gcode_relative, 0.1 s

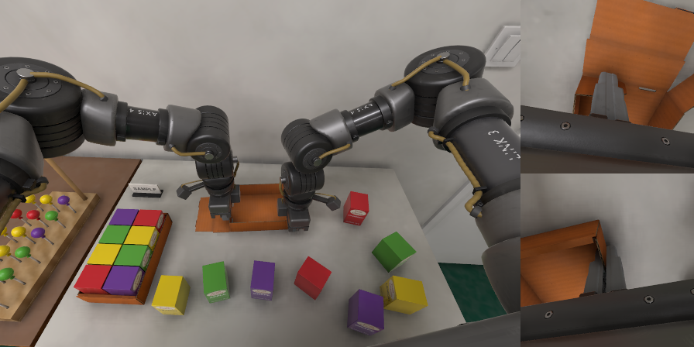R 432 -157 17, 1 0 -100, -99 13 -1, 1. L 487 19 36, 0 0 -100, 99 -13 0, 0. Base. Head -10 47. Camera 126 -13 581, 67 -12 -73, -18 -98 0

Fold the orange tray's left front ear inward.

T1 G91 G1 X0.0 Y0.0 Z0.0 A0.0 B0.0 C0.0 S0.5
T2 G91 G1 X-4.5 Y-10.9 Z0.0 A0.0 B0.0 C0.0 S0.2
